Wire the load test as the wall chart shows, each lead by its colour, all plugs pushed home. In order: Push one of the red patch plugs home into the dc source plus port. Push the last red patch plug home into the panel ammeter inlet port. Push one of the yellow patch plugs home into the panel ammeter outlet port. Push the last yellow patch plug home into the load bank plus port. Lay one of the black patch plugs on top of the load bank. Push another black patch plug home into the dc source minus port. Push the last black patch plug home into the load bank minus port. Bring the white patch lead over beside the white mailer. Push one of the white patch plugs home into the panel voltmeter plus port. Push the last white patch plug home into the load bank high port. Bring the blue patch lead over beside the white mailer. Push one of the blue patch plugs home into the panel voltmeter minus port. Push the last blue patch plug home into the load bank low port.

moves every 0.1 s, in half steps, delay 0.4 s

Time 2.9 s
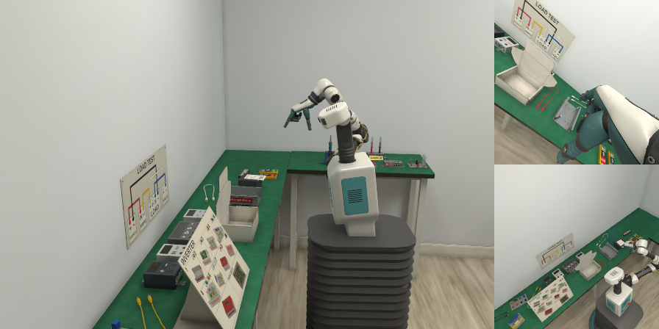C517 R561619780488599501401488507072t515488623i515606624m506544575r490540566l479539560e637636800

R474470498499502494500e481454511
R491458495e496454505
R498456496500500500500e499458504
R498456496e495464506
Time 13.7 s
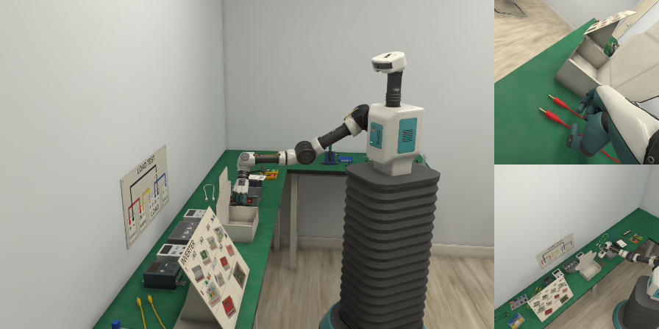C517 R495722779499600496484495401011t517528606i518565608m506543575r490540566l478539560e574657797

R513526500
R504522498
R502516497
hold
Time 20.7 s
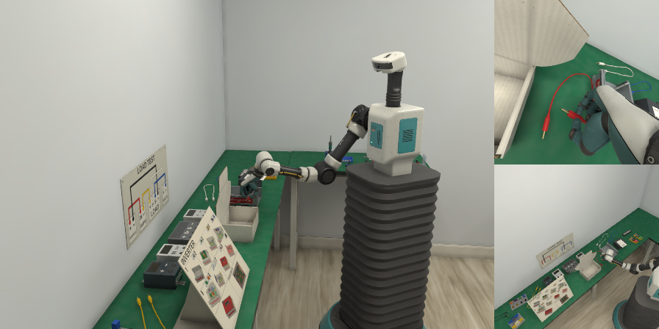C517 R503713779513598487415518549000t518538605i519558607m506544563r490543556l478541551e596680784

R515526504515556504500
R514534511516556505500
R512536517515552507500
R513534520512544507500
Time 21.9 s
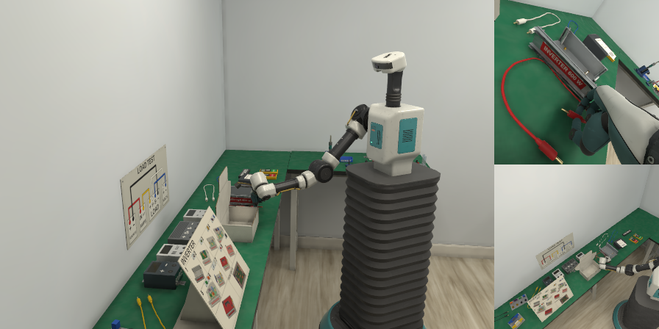C517 R509727784500600505498495600000t518538605i519558607m506544563r490543556l478541551e589673769

R503520500498500499500
R503510500
hold
hold
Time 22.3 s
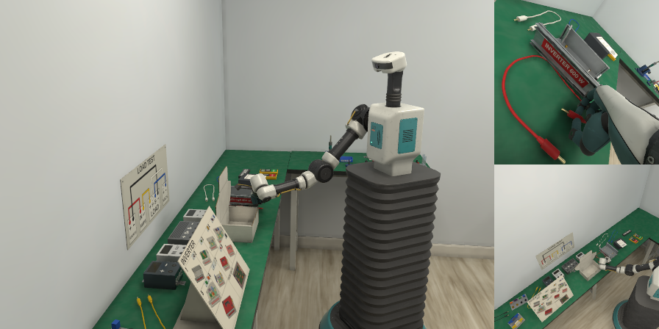C517 R509730783500600505498495600000t518538605i519558607m506544563r490543556l478541551e589672769

Rt502510495i502490495
Rt501503498i501496498
Rt500499500i500501500
Rt500497501i499503500
Rt500495501i499505500
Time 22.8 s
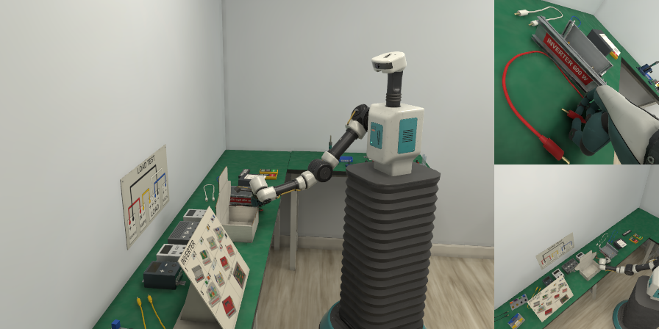C517 R509732783501600504498496600000t518538605i519558607m506544563r490543556l478541551e588672769

Rt500493500i499506499m500499505r500498503l500499501
Rt500494500i499504500m500499507r500499503l501498505
Rm500499507r500498507l501499504
Rm500500506r500500504
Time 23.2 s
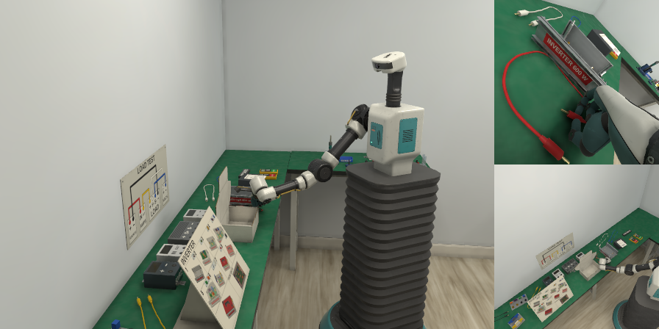C517 R509732783501600504498496600000t518537605i519560608m506544563r490543556l478541551e588672769

Rr500500504l500500502
Rr500500502
Rr500500502l500500502
Rr500500502l500500502
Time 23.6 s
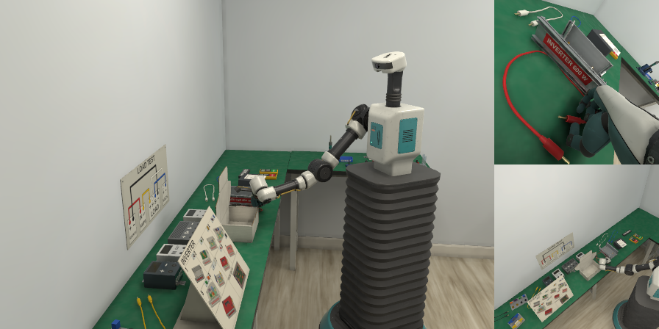C517 R509732783501600504498496600010t518529606i518565608m506543570r490542560l478540555e588672769

hold
R504484498r500499501
R506460499m500500501l501500501
R520444500502500501500
R538442499
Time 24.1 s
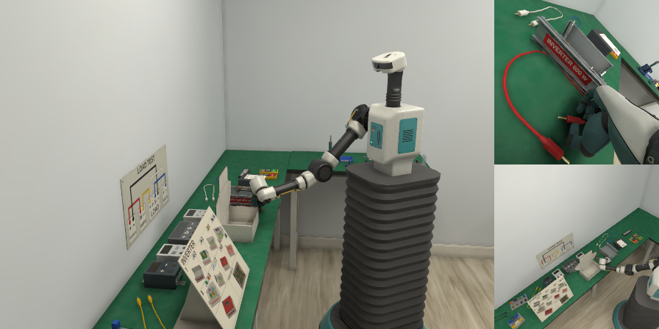C517 R509732783501600504498496600010t518529606i518566608m506543574r490541565l478540558e588672769

R551454499
R553466500
R540480501
R521490499
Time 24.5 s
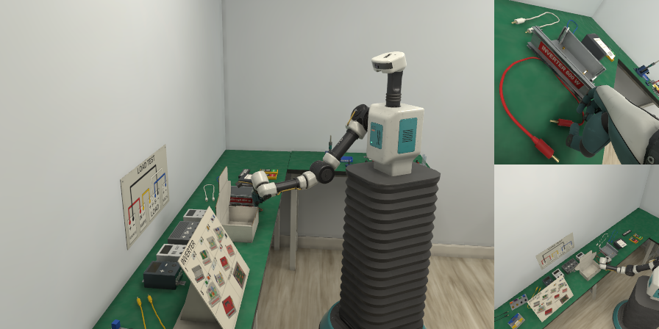C517 R511725784500600504498496600010t518529606i518566608m506543574r490540566l479540559e590674770

hold
hold
hold
R503496500
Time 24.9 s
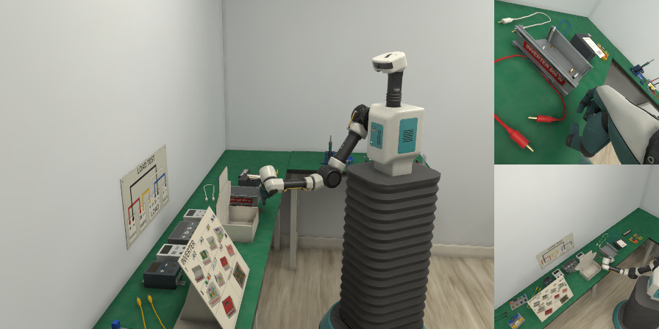C517 R520719784500600505498495600010t518529606i518566608m506543574r490540566l479540559e599680771

Rt500499502i499501502
Rt500493510i498509511
Rt501479517i497524517
Rt500469516i498532513
Rt498468507i500525505
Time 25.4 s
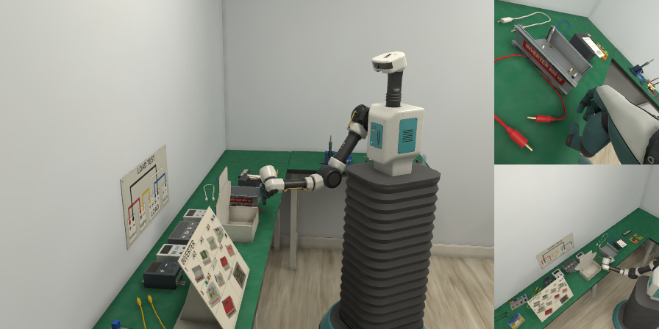C517 R520719784500600505498495600010t518529606i518566608m506543574r490540566l479540559e599681771

Ri501515498
Rt498490497
hold
hold
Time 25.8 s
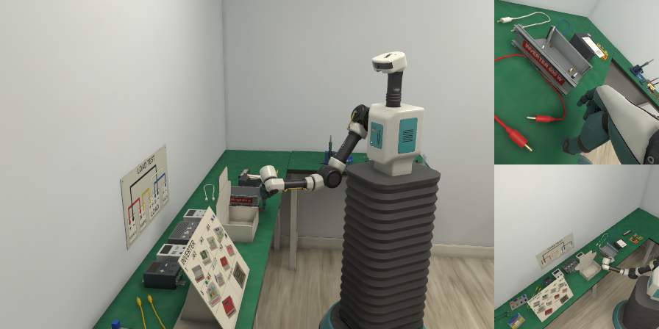C517 R520719784500600505498495600052t518502625i514596626m506543575r490540566l479540559e599681771

Rt499499500
hold
R498492496500494500500t500518502i500490500
R490482487500478500500t500517502i500489501
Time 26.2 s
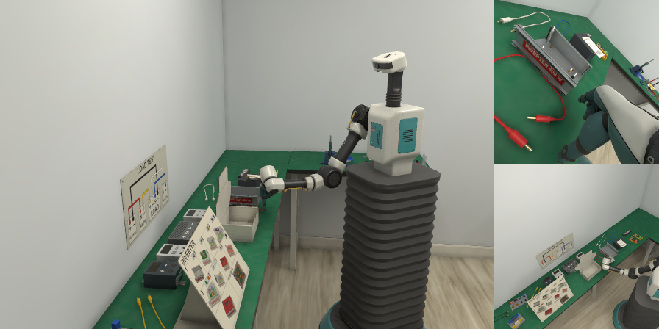C517 R520719784500600505498495600069t516488623i515601625m506543575r490540566l479540559e599681771

R483474479500462500500t500514501i500490500
R479470479500448500500t500509499i500491499
R473468482502442501500t500511500i500490500
R473472486503438502500t500512500i500489500
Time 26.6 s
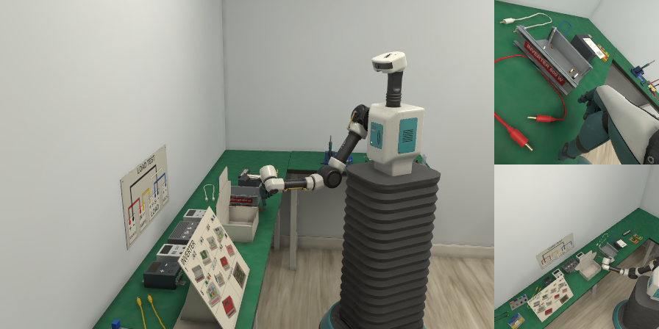C517 R520719783500600505495495600058t515497625i515596626m506543575r490540566l479540559e599681771

R475478490503438502500t500511500i500488500
R475480493506438502500t500509500i500488500
R476482495508440503500t500508500i500488500
R479486494509440505500t500509500i500494500
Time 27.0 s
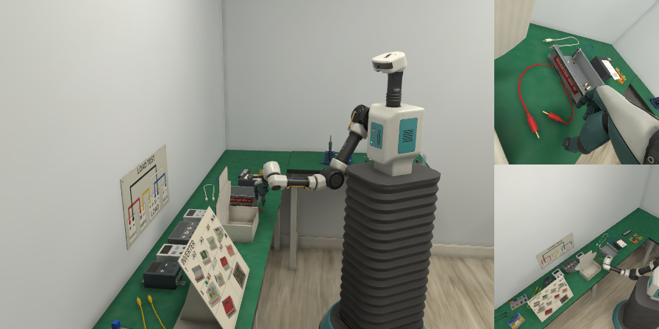C517 R514713779498600505460495591037t515511625i515583626m506543575r490540566l479540559e602682770

R481490495511440506500t500506500i500494500
R481490498512440507500t500505500
R483492499512440507500t500502499i500496499
R486492499511440509500t501511497i501488497m500500498r500500499l500500499
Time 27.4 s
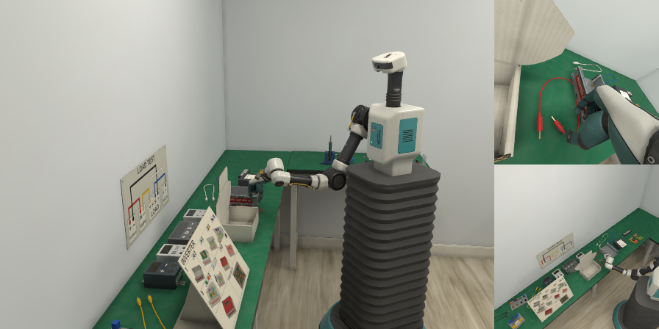C517 R509710778494600508425491565018t515523625i515568626m506543575r490540566l479540559e606685774

R487494497513440510500t500502500i499500500m500501500r500500501l500499500
R490494497514442511500i499503501m500501500r500500501
R491496495514442511500m500500501l500500501
R494496495516442512500
